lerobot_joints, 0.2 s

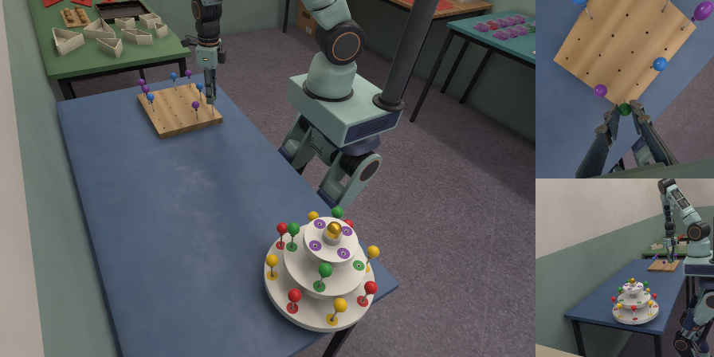R joints 19 33 -37 126 37 32 -47, 273 -300 102, 0 -1 -100, -60 -80 0, 24. Torso joints 382. Base. Camera 648 637 701, -40 -59 -70, -86 51 7
{"j1.pos": 19.2, "j2.pos": 32.9, "j3.pos": -36.6, "j4.pos": 125.9, "j5.pos": 37.4, "j6.pos": 31.8, "j7.pos": -47.2, "grip.pos": 18, "t1.pos": 381.5, "forward.pos": 0.0, "left.pos": 0.0, "turn_left.pos": 0.0}

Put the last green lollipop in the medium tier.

{"j1.pos": 13.7, "j2.pos": 28.8, "j3.pos": -40.8, "j4.pos": 126.7, "j5.pos": 33.0, "j6.pos": 34.8, "j7.pos": -41.8, "grip.pos": 15, "t1.pos": 381.6, "forward.pos": -0.1, "left.pos": 0.0, "turn_left.pos": 0.0}
